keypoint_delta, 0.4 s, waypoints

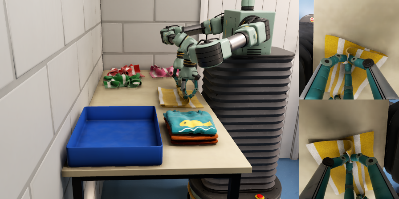R 172 452 1644, -4 100 0, 77 3 -64, 5, tips 0 -8 146, 9 6 145, -11 7 146. L 186 453 1433, -4 100 -1, -64 -3 -77, 5, tips 0 5 146, 10 -9 146, -10 -9 145. Base. Camera 506, 0 31 95, 100 -1 0

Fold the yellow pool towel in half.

R502491498466496522519501477t500532476i465478465m538478464 L502490498470496469517502526t500468474i463524464m533522468
